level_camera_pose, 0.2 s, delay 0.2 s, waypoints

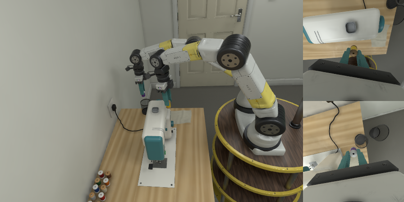R -154 797 1140, 0 100 0, 13 0 99, 26. L 12 703 883, 10 99 -4, 44 0 90, 26. Camera 1030, -7 61 79, 99 11 0
R461699535500600500513500599026 L503676471510599496544500590026

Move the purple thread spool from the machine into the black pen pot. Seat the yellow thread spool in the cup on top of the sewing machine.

R462716548500600500512500599000 L485675472509599495543500590000
